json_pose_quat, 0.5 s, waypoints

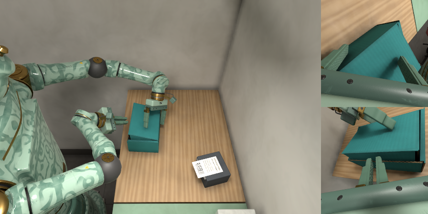R 425 185 133, 80 21 -56, 5 -95 -30, 8. L 563 159 97, -27 -56 -79, -78 -36 52, 109. Base. Camera 405 -503 986, 18 64 -75, 96 -27 1
{"right": {"position": [0.425, 0.185, 0.133], "rotation": [0.145, -0.881, 0.048, -0.449], "gripper": 0.008}, "left": {"position": [0.563, 0.159, 0.097], "rotation": [0.326, 0.823, -0.464, 0.020], "gripper": 0.109}, "base": [0.000, 0.000, 0.000]}

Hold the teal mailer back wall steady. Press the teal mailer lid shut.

{"right": {"position": [0.441, 0.129, 0.173], "rotation": [0.239, -0.858, 0.166, -0.424], "gripper": 0.028}, "left": {"position": [0.562, 0.162, 0.075], "rotation": [0.321, 0.815, -0.481, 0.025], "gripper": 0.108}}
